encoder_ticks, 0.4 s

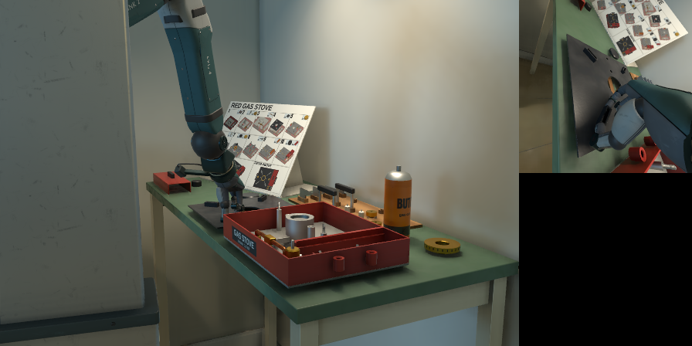R joints 42 54 112 -22 -9, 462 -349 17, -6 -7 -100, 82 -57 -1, 21, tips 17 22 107, 19 70 108, 6 45 63. Torso joints 728. Base. Camera -779 -108 383, 95 -24 -19, -24 -97 -1
2526,2661,3318,1795,1949,21,17,22,107,19,70,108,6,45,63,728,0,0,2048

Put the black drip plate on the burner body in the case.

2526,2575,3356,1842,1947,5,18,42,99,21,50,98,6,45,62,728,0,0,2048
